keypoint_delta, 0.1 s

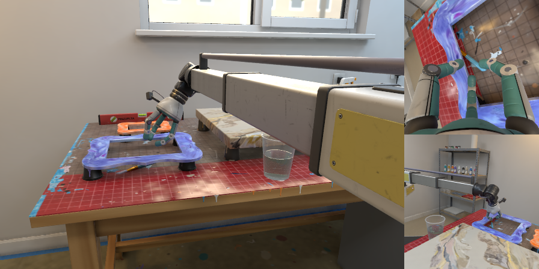R -166 277 912, -54 81 -24, 53 55 65, 33, tips 0 -25 147, 21 12 147, -21 13 147. Camera 369, 0 28 96, 100 0 0

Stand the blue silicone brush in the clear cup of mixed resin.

R501511500496497497501502503i500500500m500500500
